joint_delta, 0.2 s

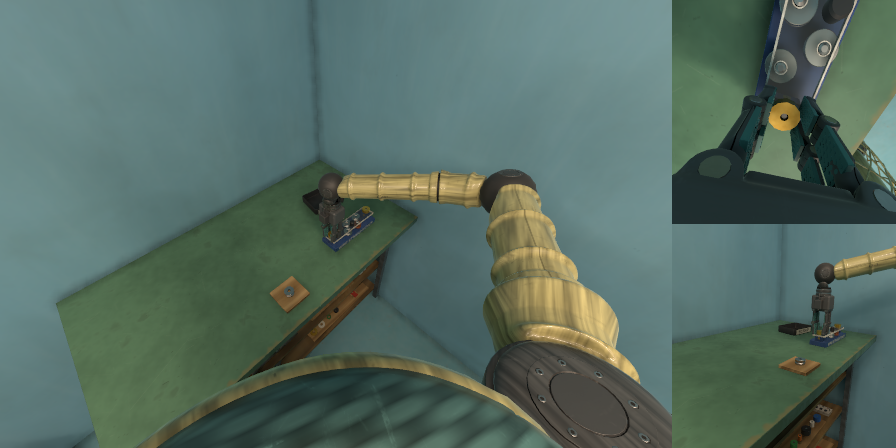R joints 73 49 87 95 77 75 115, 756 -270 70, 0 0 -100, -92 -39 0, 29. Torso joints 845. Base. Camera 124 -31 844, 63 -26 -73, -37 -93 0

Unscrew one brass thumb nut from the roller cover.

R512499484501502491243491
